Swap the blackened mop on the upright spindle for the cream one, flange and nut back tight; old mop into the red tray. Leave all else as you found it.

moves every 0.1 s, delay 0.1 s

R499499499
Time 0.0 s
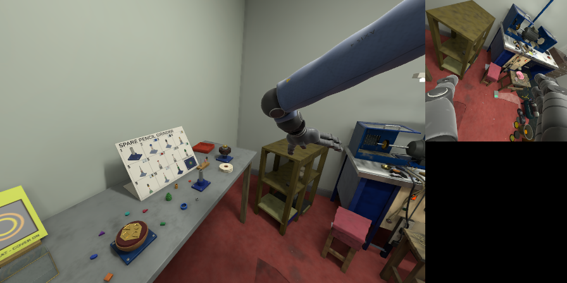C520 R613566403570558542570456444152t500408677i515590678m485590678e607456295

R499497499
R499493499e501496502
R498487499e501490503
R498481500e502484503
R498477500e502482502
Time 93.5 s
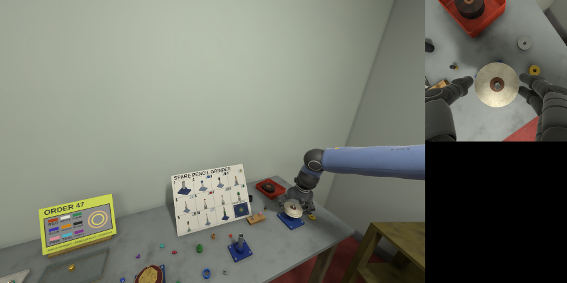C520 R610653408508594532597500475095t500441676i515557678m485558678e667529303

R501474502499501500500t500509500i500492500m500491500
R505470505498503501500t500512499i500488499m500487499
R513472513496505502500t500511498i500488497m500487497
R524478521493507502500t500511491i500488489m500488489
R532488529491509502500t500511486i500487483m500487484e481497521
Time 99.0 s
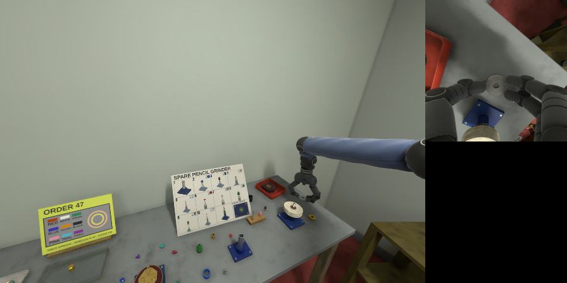C520 R638658432506600496579492439033t500471658i515526660m485526660e641542330

R477459481500509501500e507472486
R471471474500511501500e509474484
R464480469500511501500e511481484
R462490467500511501500e513490485
R462497468500510501500e508488488
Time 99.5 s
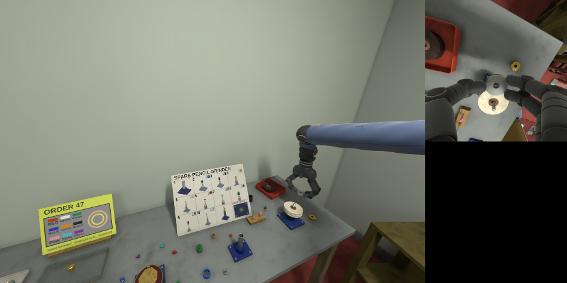C520 R622641418504600497565495424033t500471658i515526660m485526660e649524319

R467503471500509501500e505493493
R473505477499507502500e505501496
R483505485499505502500
R491503492499503501500
R496501497
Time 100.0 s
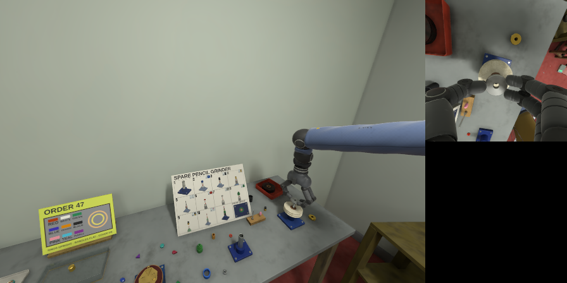C520 R611643408503600497556496417033t500471658i515526660m485526660e652522316

hold
hold
hold
R498500499
R499502499
R499503499
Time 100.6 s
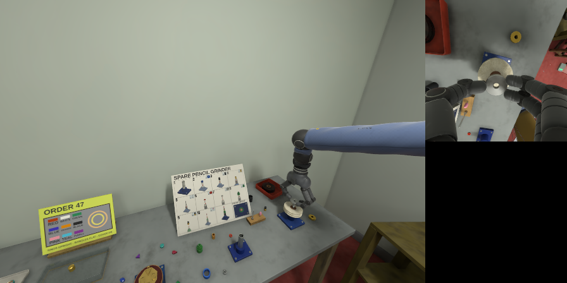C520 R610644407502600496555495417033t500471658i515526660m485526660e652523316

R499504499
R498504499
R499504500
R499503500
R498503499
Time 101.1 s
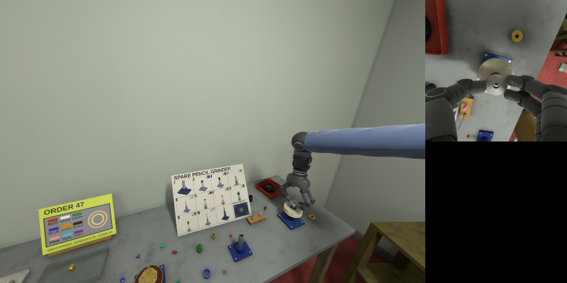C520 R610647408502600496556495417033t500471658i515526660m485526660e652525317

hold
hold
hold
R498501499
R498505499
R498509499
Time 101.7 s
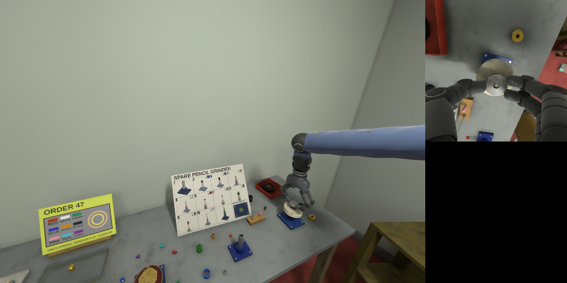C520 R610649407502600496556496417033t500471658i515526660m485526660e652526317

R498511499
R498509499
R498505499
hold
hold
